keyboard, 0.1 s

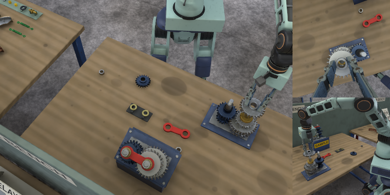R 390 905 534, -9 99 -14, -83 0 55, 34. Base. Camera 1131, 0 85 52, 100 0 0

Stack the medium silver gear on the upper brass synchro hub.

> x11
